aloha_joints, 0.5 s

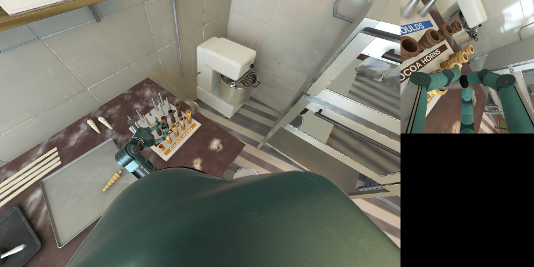R joints -22 6 120 -34 -83 115, 504 -43 962, 40 -84 -38, -70 -54 46, 16, tips 0 -21 152, 8 5 148, -17 10 152. Torso joints 656. Base. Camera 89 -32 1534, 44 -24 -86, -48 -88 0
[-0.378, 0.110, 2.097, -0.589, -1.440, 2.015, 0.11, 0.000, -0.021, 0.152, 0.008, 0.005, 0.148, -0.017, 0.010, 0.152, 0.656, 0.000, 0.000, 0.000]

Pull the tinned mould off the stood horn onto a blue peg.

[-0.407, 0.312, 2.282, -0.545, -1.781, 1.790, 0.01, 0.000, -0.014, 0.148, 0.008, 0.004, 0.148, -0.008, 0.004, 0.147, 0.656, 0.000, 0.000, 0.001]
